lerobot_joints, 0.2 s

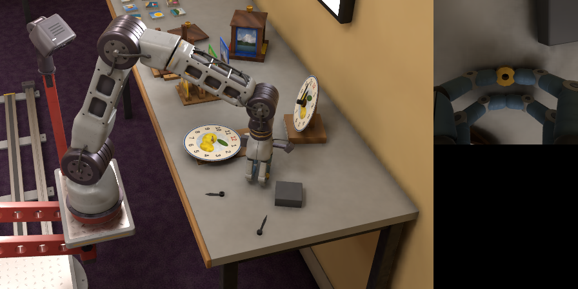R joints 29 15 101 0 64 92, 743 -248 -3, 0 -1 -100, -53 -85 0, 18, tips 18 -17 130, 18 17 130, -18 6 130, -18 -6 129. Torso joints 94. Camera 249 -1426 1132, 23 74 -63, 96 -29 1
{"j1.pos": 29.4, "j2.pos": 14.6, "j3.pos": 100.9, "j4.pos": -0.3, "j5.pos": 64.1, "j6.pos": 92.5, "grip.pos": 14, "thumb_x.pos": 18.4, "thumb_y.pos": -16.7, "thumb_z.pos": 129.9, "index_x.pos": 18.4, "index_y.pos": 16.8, "index_z.pos": 130.0, "middle_x.pos": -18.4, "middle_y.pos": 5.7, "middle_z.pos": 129.5, "ring_x.pos": -18.4, "ring_y.pos": -6.0, "ring_z.pos": 129.4, "t1.pos": 93.7}

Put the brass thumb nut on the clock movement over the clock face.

{"j1.pos": 29.3, "j2.pos": 14.3, "j3.pos": 100.2, "j4.pos": -0.1, "j5.pos": 65.6, "j6.pos": 88.0, "grip.pos": 2, "thumb_x.pos": 18.4, "thumb_y.pos": -7.6, "thumb_z.pos": 125.4, "index_x.pos": 18.4, "index_y.pos": 1.6, "index_z.pos": 122.5, "middle_x.pos": -18.4, "middle_y.pos": -7.3, "middle_z.pos": 121.3, "ring_x.pos": -18.4, "ring_y.pos": 6.3, "ring_z.pos": 121.2, "t1.pos": 93.7}
